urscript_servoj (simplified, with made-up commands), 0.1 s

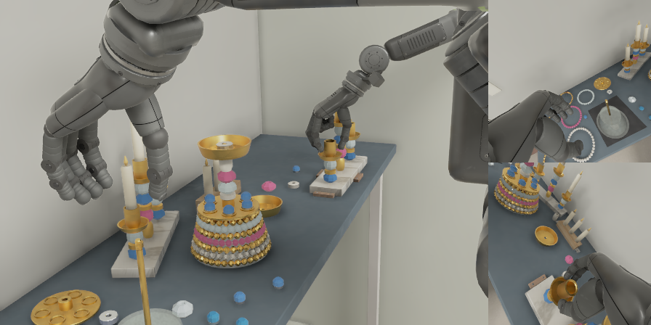R joints 43 92 -66 108 94 -32 -16, 379 -427 114, -1 0 -100, 90 44 -1, 35, tips 14 22 124, 24 71 126, 6 73 126, -10 40 58, -22 41 53. L joints 48 116 -43 119 113 -50 13, 327 434 337, 1 -20 -98, -100 0 -1, 47, tips 15 -16 124, 21 -78 126, 4 -78 125, -12 -78 122, -27 -80 109. Torso joints 363. Base. Camera 13 841 518, 40 -86 -32, -91 -41 -5
right: servoj([0.7577, 1.6068, -1.1495, 1.8850, 1.6421, -0.5598, -0.2719])
right: rq_move(162)
right: set_thumb([0.014, 0.022, 0.124])
right: set_index([0.024, 0.071, 0.126])
right: set_middle([0.006, 0.073, 0.126])
right: set_ring([-0.010, 0.040, 0.058])
right: set_little([-0.022, 0.041, 0.053])
left: servoj([0.8423, 2.0332, -0.7423, 2.0853, 1.9700, -0.8747, 0.2208])
left: rq_move(129)
left: set_thumb([0.015, -0.016, 0.124])
left: set_index([0.021, -0.078, 0.126])
left: set_middle([0.004, -0.078, 0.125])
left: set_ring([-0.012, -0.078, 0.122])
left: set_little([-0.027, -0.080, 0.109])
set_torso([0.363])
set_base([0.000, 0.000, 0.0000])

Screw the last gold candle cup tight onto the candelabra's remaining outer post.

right: servoj([0.7779, 1.5524, -1.1225, 1.7558, 1.9733, -0.7236, -0.8264])
right: rq_move(160)
right: set_thumb([0.015, 0.021, 0.124])
right: set_index([0.024, 0.072, 0.126])
right: set_middle([0.006, 0.072, 0.126])
right: set_ring([-0.010, 0.041, 0.062])
right: set_little([-0.021, 0.040, 0.056])
left: rq_move(128)
left: set_thumb([0.015, -0.015, 0.124])
set_base([0.000, 0.000, 0.0002])
